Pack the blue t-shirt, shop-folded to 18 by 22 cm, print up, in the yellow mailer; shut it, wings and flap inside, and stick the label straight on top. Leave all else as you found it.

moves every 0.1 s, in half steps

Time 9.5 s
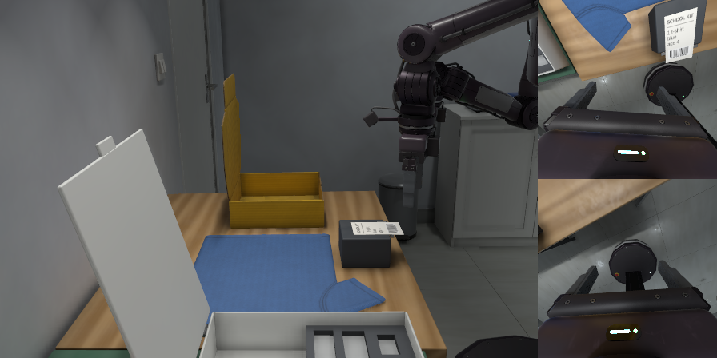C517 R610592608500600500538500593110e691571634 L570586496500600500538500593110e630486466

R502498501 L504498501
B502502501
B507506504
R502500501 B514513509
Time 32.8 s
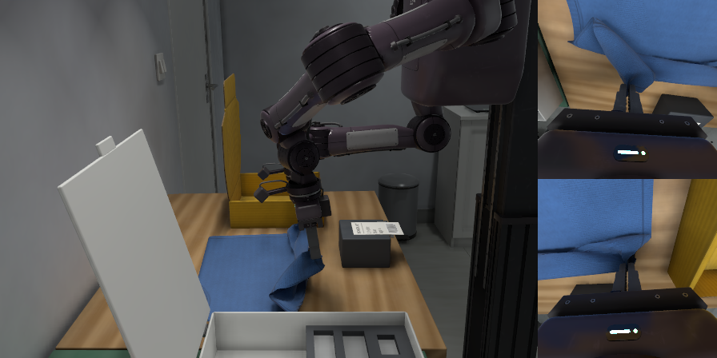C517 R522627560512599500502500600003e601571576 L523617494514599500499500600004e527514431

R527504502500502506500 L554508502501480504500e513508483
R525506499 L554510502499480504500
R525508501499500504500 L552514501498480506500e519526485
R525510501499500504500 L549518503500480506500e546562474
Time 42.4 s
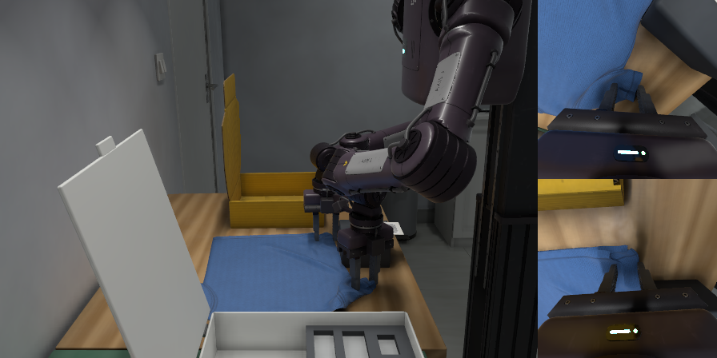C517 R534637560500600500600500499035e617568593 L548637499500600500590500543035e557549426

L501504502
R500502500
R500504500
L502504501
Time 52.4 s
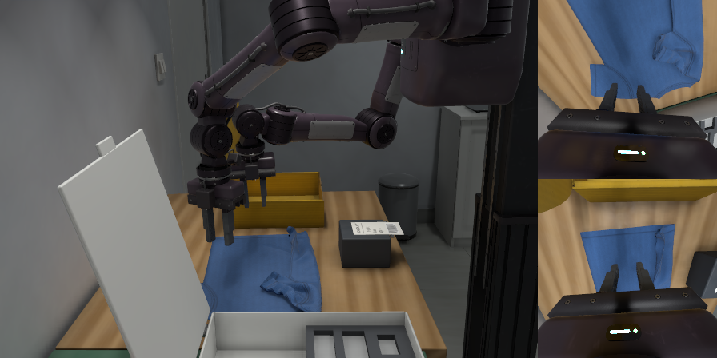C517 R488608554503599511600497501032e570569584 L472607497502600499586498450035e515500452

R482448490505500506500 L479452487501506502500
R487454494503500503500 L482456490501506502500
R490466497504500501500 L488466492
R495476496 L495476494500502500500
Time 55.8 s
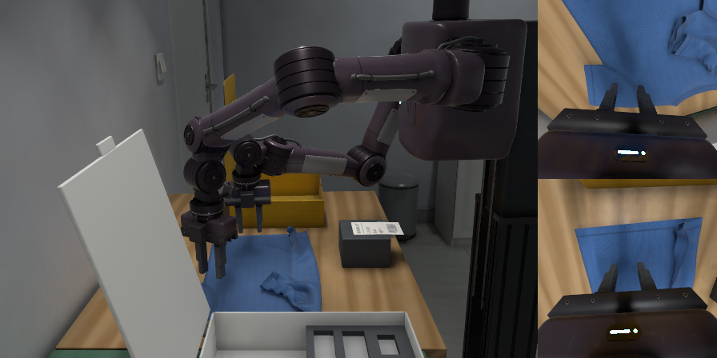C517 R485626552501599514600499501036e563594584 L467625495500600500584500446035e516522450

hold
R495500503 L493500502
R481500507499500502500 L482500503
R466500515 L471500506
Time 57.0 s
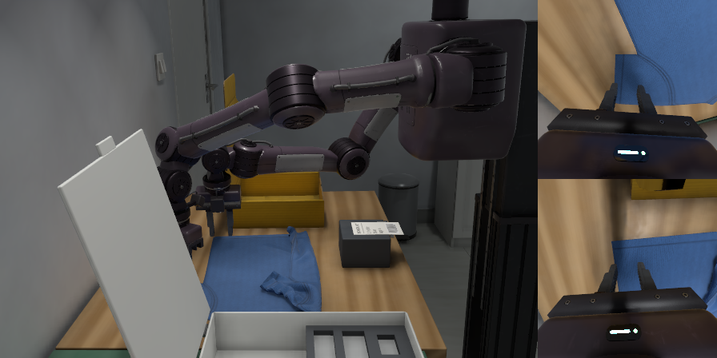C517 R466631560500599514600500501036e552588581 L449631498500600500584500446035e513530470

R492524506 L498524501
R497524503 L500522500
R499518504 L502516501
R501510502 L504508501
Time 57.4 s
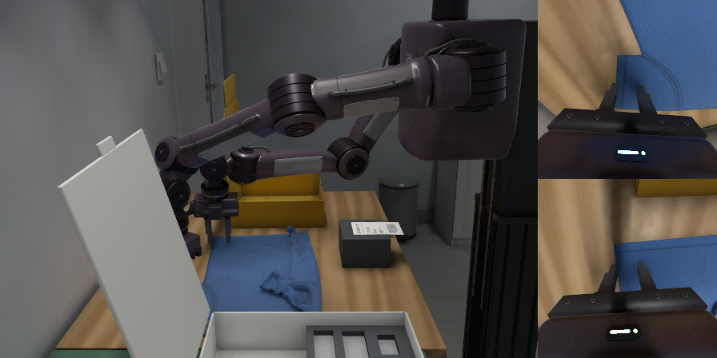C517 R465636561500599514600500501036e551587580 L448636498500600500584500446035e513534474

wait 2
R502498501
hold
L505498497
hold
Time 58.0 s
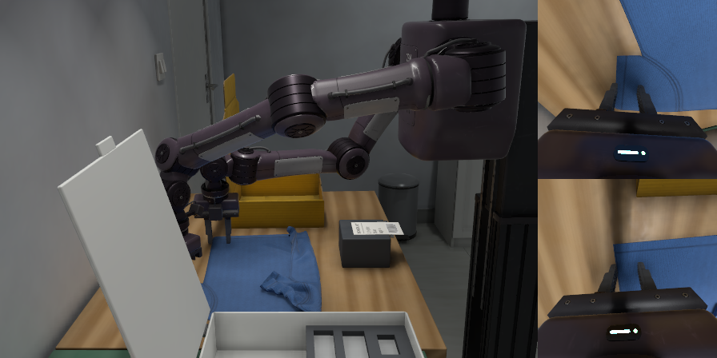C517 R465636561500599514600500501036e551587580 L448636498500600500584500446035e513535474

L507496498
hold
hold
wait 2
L504500499
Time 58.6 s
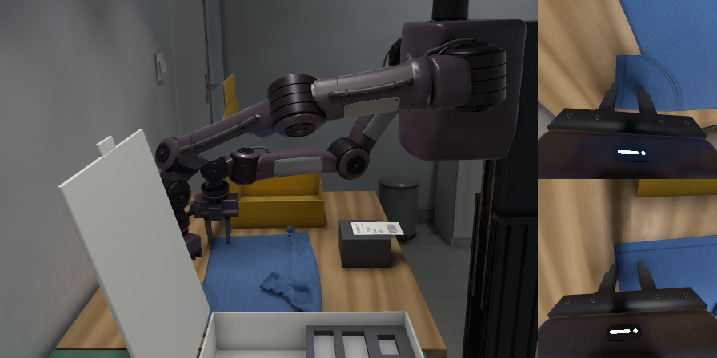C517 R465636561500599514600500501036e551587581 L448636498500600500584500446035e513534473

R502500501 L504502499
R502502501 L504504499
R502502501 L504504499
R502502501 L506504500
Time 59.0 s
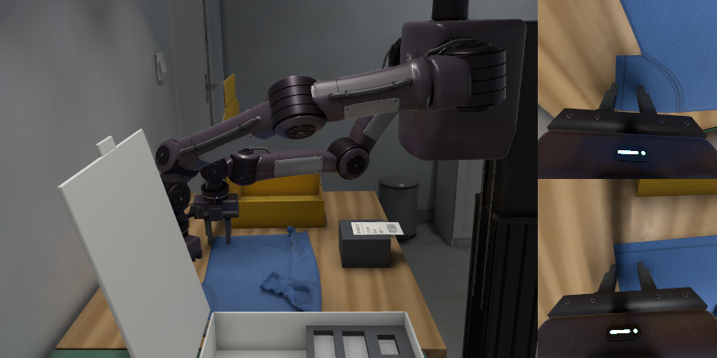C517 R465636561500599514600500501036e551587580 L448637498500600500584500446035e513535474

R504502501 L506504500
R504502501 L506506500
hold
R501502502 L506504500
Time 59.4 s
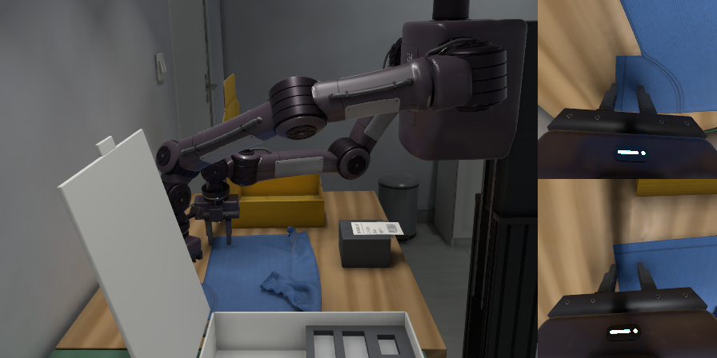C517 R465637561500599514600500501036e552587580 L448637498499600500584500446035e513536474

R500504500
R502504501500500500494 L506504500500498500496
L507504498
R504502501500500500490 L509504497501500498490
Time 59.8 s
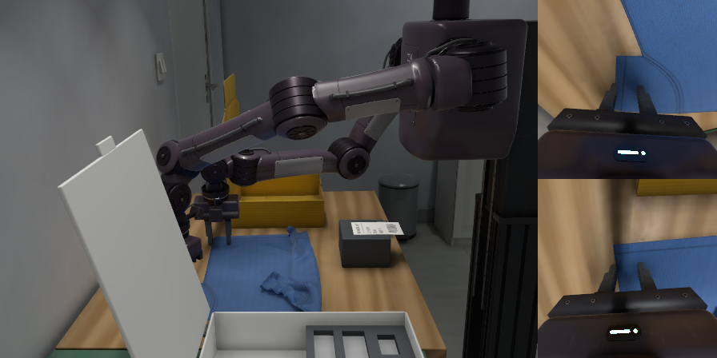C517 R465637561500599514600500501036e551587580 L448637498499600500585501447035e513536474

R506502502500500500490 L509504497501500498490
R508504502500500500497 L509504497500500500500
L509504497500500500497
R508504500500500500495 L509504497500500500493
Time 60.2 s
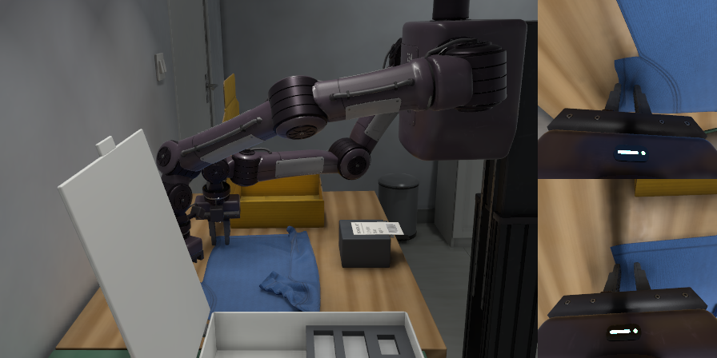C517 R465637561500599514600500501023e552588581 L449637497499600500585501447022e513535472

L509504497
R508504502500500500497 L509506497500500500497
R508504502 L510504495
R508504500500500500496 L512504495501500498495
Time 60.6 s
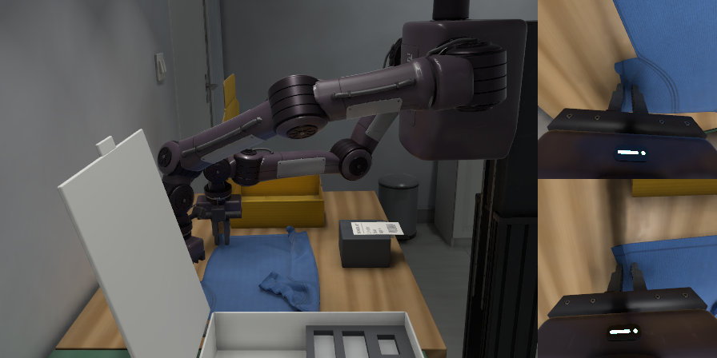C517 R466637561500599513600500501015e553588581 L450637497499600500585501447015e513535470

R508506500
R506506502502500501497 L509506497498500499497
R508504502 L509506497
R508504500500500500497 L509506497500500500497
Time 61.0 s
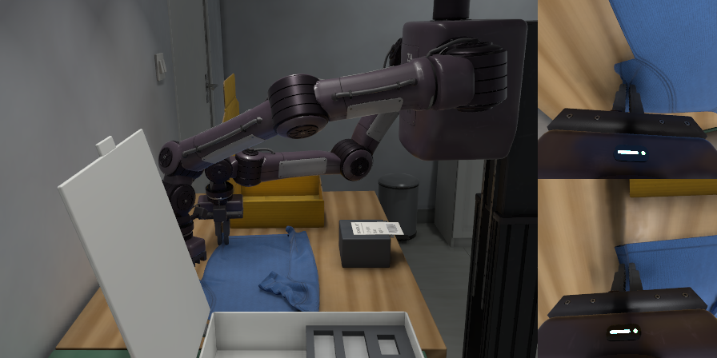C517 R467637561499599514600501501006e554589581 L450637496499600500585501447006e513534469

R508504500 L509506497
R508506500 L510506495
R508504500 L512506495
R508504500 L512506495
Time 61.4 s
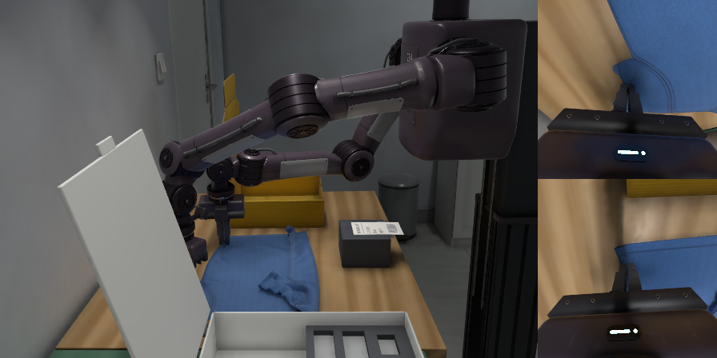C517 R468637561499599514600501501004e555589582 L451637496499600500585501447004e513534467

hold
R506504500
hold
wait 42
R504502501 L509498499499498498500
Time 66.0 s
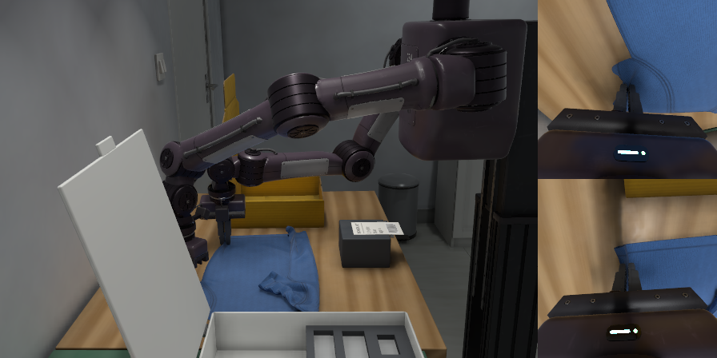C517 R468637561499599514600501501004e555590582 L451637496499600500585501447004e513534467

R506498502500500500500 L511490497501496498500
R506494500499500504500 L513480500503492503500
R506490500500500508500 L515468498505488506500
R508486500499498510500 L519462500504484507500
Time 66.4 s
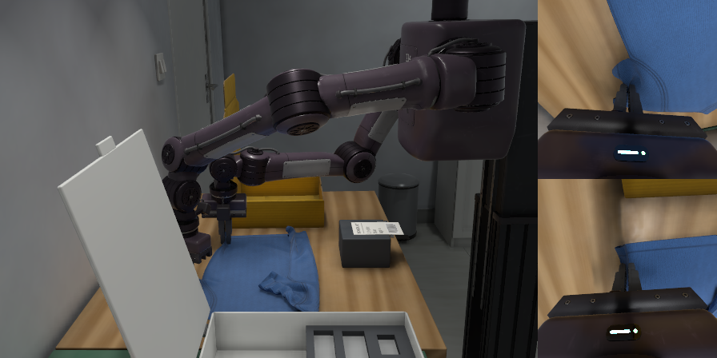C517 R469636561496599513600504501004e557591583 L453634495497600502588503452004e514530460

R508486500498498512500 L523460501503482509500
R506486500498498512500 L525460501505482512500
R508488500498498512500 L527462500505480512500
R508488500498500512500 L531464501505480512500
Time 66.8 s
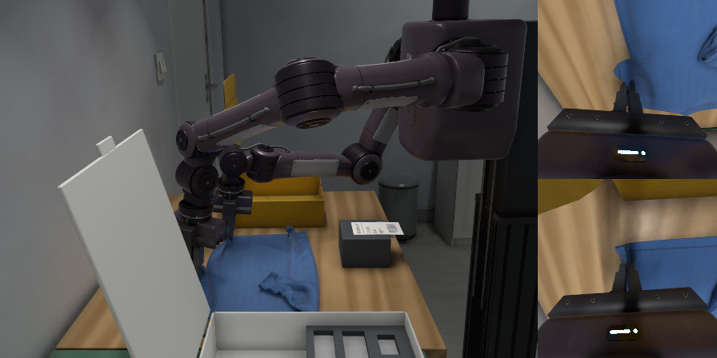C517 R470633561487598512599513503004e561593586 L458625495488599504593513465004e517526447

R508488500498500512500 L533466502505480512500
R510488503498498514500 L534468500503480511500
R510490501498498514500 L537474501503482511500
R511492499498498512500 L539476503502482513500
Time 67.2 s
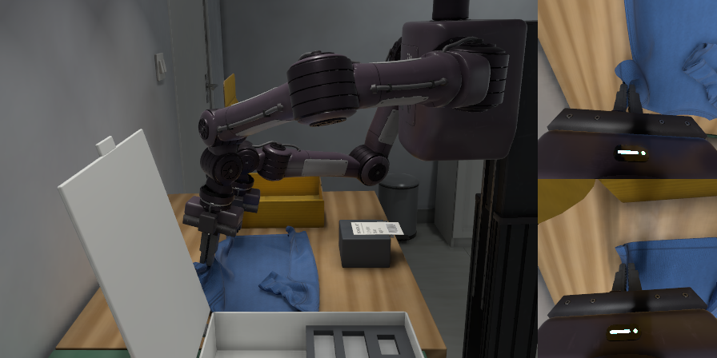C517 R472631561477597510597523503004e567595589 L466618496478598504595522480004e521523437

R510492501498498512500 L539480502502480513500
R510494501498498514500 L540484500501480511500e509494484
R512494502498500514500 L540488500501480511500e505496489
R512496502498500512500 L541492502500480513500e504500493
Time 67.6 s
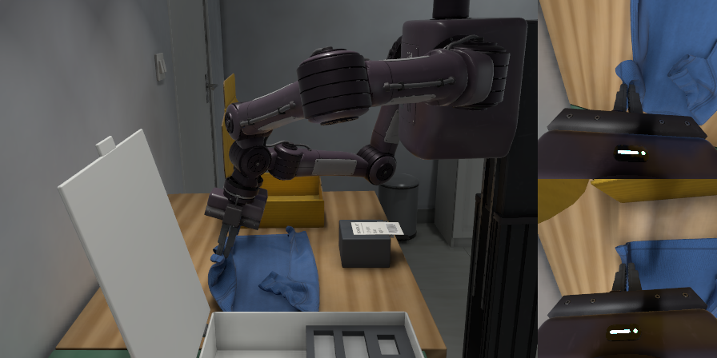C517 R474630561468594509595532504004e572596593 L474615496469595501595531495004e524522432

R510498501498498512500 L541496502500480513500e501502498
R510498501498498514500 L542498500498480512500
R513500500498500514500 L542502500498480512500
R510498501498500512500 L539506502498480512500
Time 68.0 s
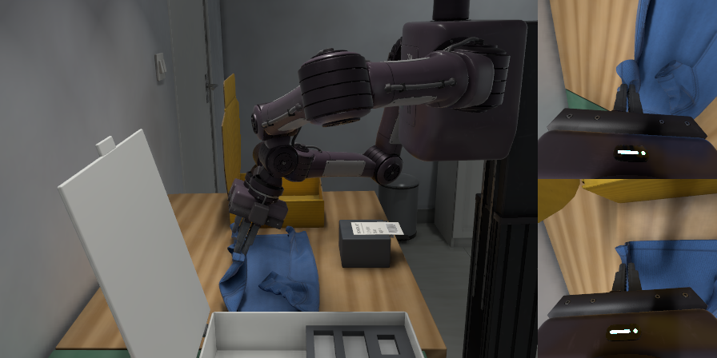C517 R476629561459591507591541504004e578597598 L483614496460591496591541509004e524523432

R510500501498498512500 L539512502498480512500
R510502501498498514500 L537514501496480513500e478504539
R511504499498500514500e518496524 L535516500496480513500e473492553
R508506500498500512500 L533520502496480511500e470490564
